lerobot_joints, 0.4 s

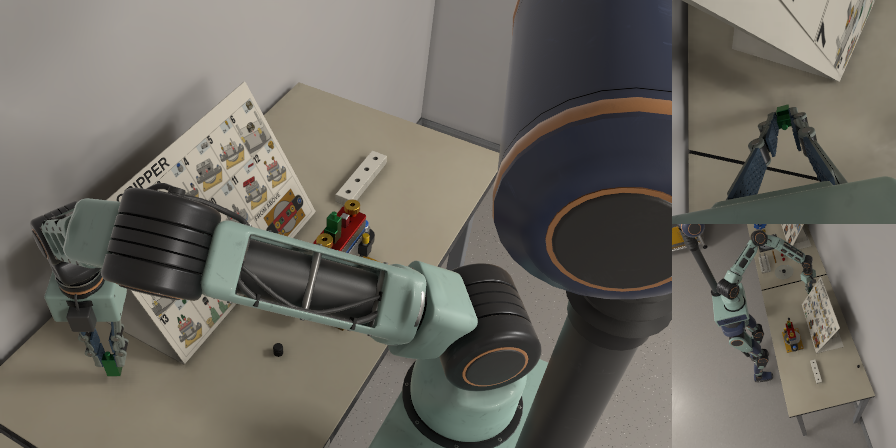R joints -40 59 -43 91 49 50 37, 565 102 69, 0 0 -100, -86 -51 0, 20. Torso joints 437. Base. Camera -64 504 1054, 34 -61 -72, -87 -50 1
{"j1.pos": -39.6, "j2.pos": 58.8, "j3.pos": -42.8, "j4.pos": 91.3, "j5.pos": 49.1, "j6.pos": 49.9, "j7.pos": 36.8, "grip.pos": 14, "t1.pos": 436.9, "forward.pos": 0.0, "left.pos": 0.0, "turn_left.pos": 0.0}

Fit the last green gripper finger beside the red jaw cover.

{"j1.pos": -42.7, "j2.pos": 47.9, "j3.pos": -50.8, "j4.pos": 97.4, "j5.pos": 43.6, "j6.pos": 56.5, "j7.pos": 37.7, "grip.pos": 8, "t1.pos": 436.7, "forward.pos": -0.1, "left.pos": -0.2, "turn_left.pos": 0.0}
